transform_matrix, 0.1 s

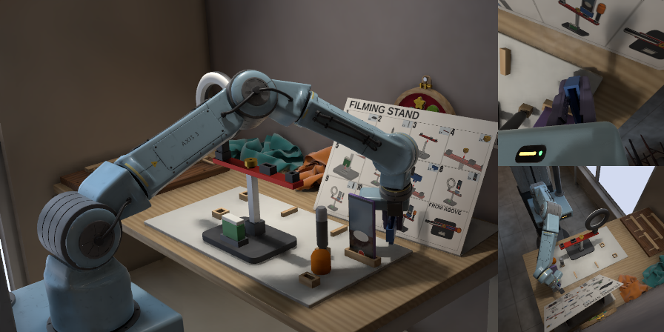R 733 -136 63, 25 18 -95, 58 -81 -1, 16. Base. Camera -407 -1090 738, 58 74 -33, 77 -63 -7
matrix: 0.774 0.584 0.246 0.733 0.554 -0.812 0.185 -0.136 0.307 -0.007 -0.952 0.063; gripper: 0.016
base: 0.000 0.000 0.000

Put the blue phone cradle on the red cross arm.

matrix: 0.677 0.704 0.214 0.735 0.668 -0.710 0.221 -0.107 0.307 -0.007 -0.952 0.091; gripper: 0.000
